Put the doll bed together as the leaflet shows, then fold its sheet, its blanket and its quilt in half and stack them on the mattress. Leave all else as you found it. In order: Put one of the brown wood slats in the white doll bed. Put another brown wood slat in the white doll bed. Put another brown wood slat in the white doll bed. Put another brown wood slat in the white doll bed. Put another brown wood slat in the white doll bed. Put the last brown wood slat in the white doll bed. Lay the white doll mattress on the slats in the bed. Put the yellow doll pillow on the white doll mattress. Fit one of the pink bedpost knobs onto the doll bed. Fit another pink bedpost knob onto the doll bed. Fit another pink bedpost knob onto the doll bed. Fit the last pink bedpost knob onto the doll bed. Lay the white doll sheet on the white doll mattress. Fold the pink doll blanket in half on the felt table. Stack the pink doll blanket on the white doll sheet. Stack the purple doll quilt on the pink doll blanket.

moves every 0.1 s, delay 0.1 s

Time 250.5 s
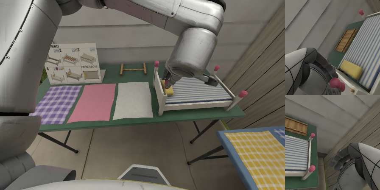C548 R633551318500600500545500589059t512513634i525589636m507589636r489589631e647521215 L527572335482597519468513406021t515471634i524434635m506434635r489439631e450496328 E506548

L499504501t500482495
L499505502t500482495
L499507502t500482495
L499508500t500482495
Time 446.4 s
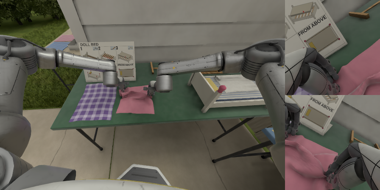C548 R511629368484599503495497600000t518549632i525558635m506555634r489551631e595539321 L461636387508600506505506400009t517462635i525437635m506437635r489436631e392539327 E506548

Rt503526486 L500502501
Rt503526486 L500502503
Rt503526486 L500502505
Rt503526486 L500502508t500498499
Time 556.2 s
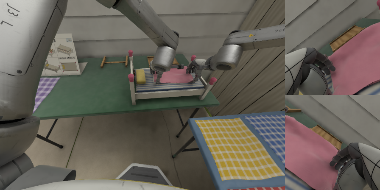C548 R573595376497599514491486599064t512510634i525591635m506591635r488592631e623502287 L520595374500599514509514401064t512489634i525409635m506409635r489408631e463488321 E506548

R499498498
hold
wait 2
L498499499
hold
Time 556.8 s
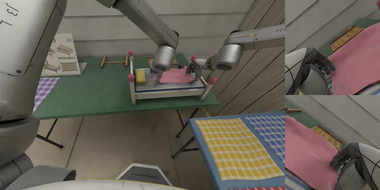C548 R573595375497599514491486599064t512510634i525591635m506591635r488592631e624502287 L520595374500599514509514401064t512489634i525409635m506409635r489408631e463488321 E506548

R498498499 L499498499
hold
hold
hold
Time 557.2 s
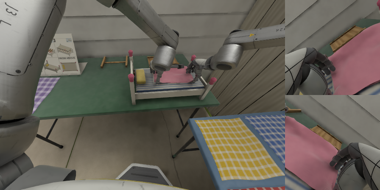C548 R573595375497599514491486599064t512510634i525591635m506591635r488592631e623502287 L520595374500599514509514401064t512489634i525409635m506409635r489408631e463488320 E506548

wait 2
R499498498 L499499497
R500498496 L499498496
R500498495 L499498495
R499498494 L499498494e503499499
R499498492 L500498493e504498498
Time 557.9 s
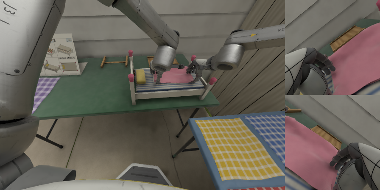C548 R573595375497599514491486599064t512510634i525591635m506591635r488592631e624501286 L520595373500599514509514401064t512489634i525409635m506409635r489408631e463487320 E506548

R499498492 L500497492
R499496493 L500496492
R499494493 L499495493
R499492493 L499492494
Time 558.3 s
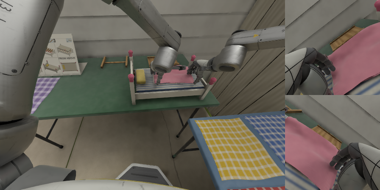C548 R573594372497599514491486599064t512510634i525591635m506591635r488592631e625501284 L520594370500599515509514401064t512489634i525409635m506409635r489408631e464486319 E506548

R499490495 L499490495
R499487496e497493497 L499488495499500500500
R498486497 L498486496
R496483498499500500500 L497483497499500499500
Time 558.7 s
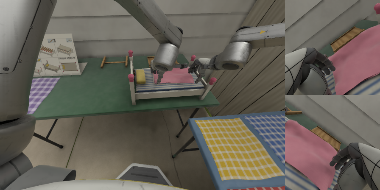C548 R573590370497599514491486599064t512510634i525591635m506591635r488592631e626499281 L520590368500599514509514401064t512489634i525409635m506409635r489408631e462483317 E506548

R494482499498500500500 L496481496498500499500
R492480501497500499500 L495480496497500500500
R491480502497500499500 L494480497497500500500
R491481502497500500500 L493481498497500500500
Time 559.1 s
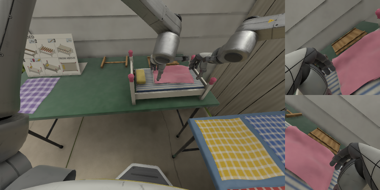C548 R572584370497599512491488599064t512510634i525591635m506591635r488592631e625495280 L519583367501599512509512401064t512489634i525409635m506409635r489408631e457479315 E506548

R492484502497500500500 L494484497497500500500
R494488501 L496489498
R496492500 L498493498
L499496499
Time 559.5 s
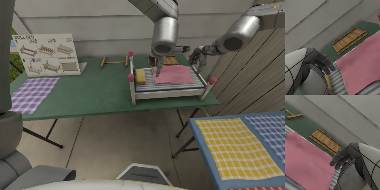C548 R568576371498600507491493599064t512510634i525591635m506591635r488592631e623493280 L517576366501600508509508401064t512489634i525409635m506409635r489408631e451477314 E506548

L499498499
hold
hold
R497497499 L497497498499500499500e499499500
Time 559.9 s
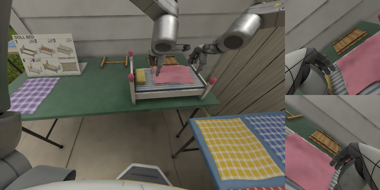C548 R568575371498600507491493599064t512510634i525591635m506591635r488592631e623493280 L517575366501600508509508401064t512489634i525409635m506409635r489408631e451476313 E506548

R495494498499500500500 L495495498e497498499
R493492497 L493492497e494498499
R491490496 L492490497
R488488496499500500500 L490488496499500500500
